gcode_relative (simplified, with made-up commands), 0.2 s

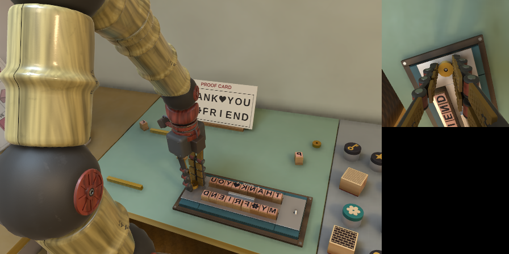R 385 -71 44, 0 0 -100, 82 -58 0, 23. Base. Camera -248 -199 675, 81 14 -57, 10 -99 -11

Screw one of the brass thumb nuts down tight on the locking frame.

G91 G1 X1.0 Y0.1 Z-0.1 A0.0 B0.0 C-24.9 S15.1
